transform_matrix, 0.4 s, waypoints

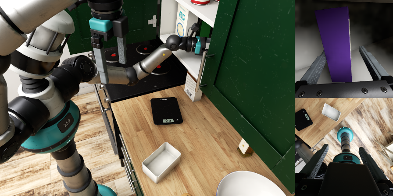R 273 48 1547, 0 0 -100, 0 -100 0, 80. L 522 537 1406, 96 27 -1, 27 -96 0, 80. Camera 525 -325 1862, -29 67 -69, 92 40 1
right matrix: 1.000 -0.001 0.002 0.273 -0.001 -1.000 0.003 0.048 0.002 -0.003 -1.000 1.547; gripper: 0.080
left matrix: 0.012 0.271 0.963 0.522 0.003 -0.963 0.271 0.537 1.000 -0.001 -0.013 1.406; gripper: 0.080

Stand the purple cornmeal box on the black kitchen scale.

left matrix: 0.003 0.268 0.963 0.557 0.000 -0.963 0.268 0.557 1.000 0.000 -0.003 1.406
